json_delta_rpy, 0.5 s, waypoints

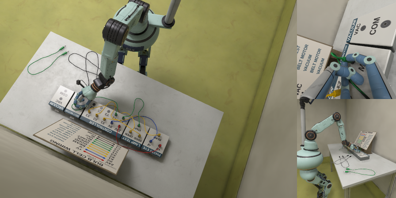R 518 -295 78, 58 -67 -47, -38 29 -88, 17, tips 0 28 99, 10 2 141, -12 0 142. Base. Camera 904 15 1531, -31 8 -95, -9 99 11

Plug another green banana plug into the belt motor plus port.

{"arm": {"position": {"x": 0.2, "y": -0.1, "z": -1.1}, "rotation": {"roll": 0.1, "pitch": 0.1, "yaw": 0.0}, "grip": 0.23, "thumb": {"thumb_x": 0.0, "thumb_y": -0.1, "thumb_z": 0.0}, "index": {"index_x": 9.8, "index_y": 7.7, "index_z": 2.2}, "middle": {"middle_x": -8.5, "middle_y": 8.3, "middle_z": 1.3}}, "base": {"forward": 0.0, "left": 0.1, "turn_left": 0.0}}
